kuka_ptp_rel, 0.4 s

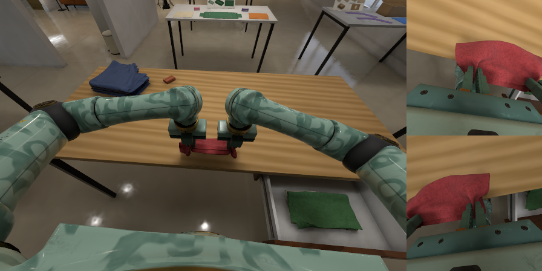R joints 66 24 -73 109 104 -125 -60, 420 -70 978, 11 0 -99, 3 -100 0, 8. L joints 73 27 -82 111 104 -115 -60, 416 76 979, 11 -1 -99, 3 -100 1, 8. Torso joints 392. Base. Camera 122 6 1420, 60 5 -80, 8 -100 0

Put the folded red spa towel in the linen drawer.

R: PTP_REL {A1 0.10, A2 0.67, A3 -1.94, A4 5.16, A5 2.81, A6 -1.69, A7 6.81}
R: GRIP(4.1)
L: PTP_REL {A1 0.39, A2 1.04, A3 -1.77, A4 5.34, A5 1.34, A6 -0.52, A7 4.11}
L: GRIP(4.2)
